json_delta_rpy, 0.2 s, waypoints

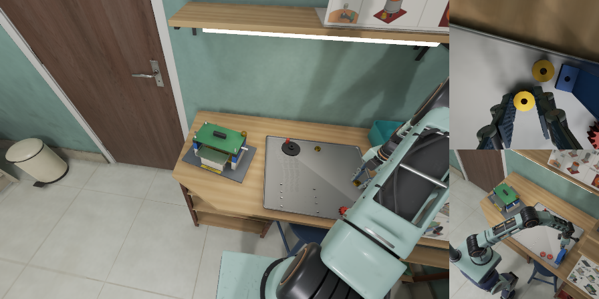R 484 -366 30, 0 0 -100, -88 -47 0, 27. Base. Camera -4 146 738, 63 9 -77, 14 -99 0

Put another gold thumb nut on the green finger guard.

{"arm": {"position": {"x": 0.4, "y": 1.0, "z": 10.8}, "rotation": {"roll": 0.0, "pitch": 0.0, "yaw": 0.5}, "grip": 0.12}, "base": {"forward": -0.1, "left": 0.0, "turn_left": 0.0}}
